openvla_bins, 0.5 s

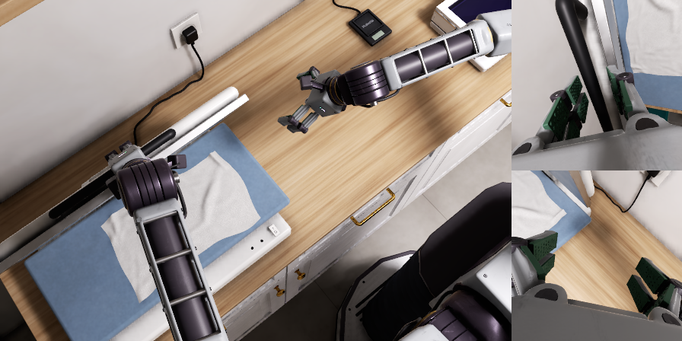R 92 -157 1282, -56 8 82, 38 -86 34, 111. L -238 -11 1019, -34 -16 93, 50 80 32, 42. Camera 1377, -4 -38 -93

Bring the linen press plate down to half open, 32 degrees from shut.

128 128 128 128 128 128 254 128 128 128 129 127 128 33
